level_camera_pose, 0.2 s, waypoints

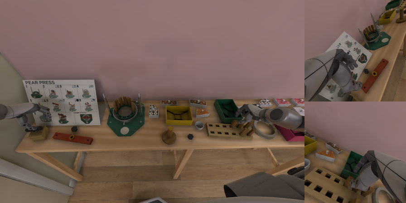R 500 645 444, -17 98 8, 9 -7 99, 14, tips 15 29 134, 16 73 135, 7 47 80, -11 43 71. L -531 544 350, 0 100 0, -48 0 -87, 48, tips 13 -18 134, 24 -83 136, 6 -83 135, -11 -84 131. Base. Head -15 48. Camera 1602, 0 75 67, 100 0 0
R625661361483598508509493599014t500500500i500500500m500500500r500500500 L367636338500600500452500413048t500500500i500500500m500500500r500500500 B500500500 E500500

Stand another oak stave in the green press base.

Lr500499500 E501500
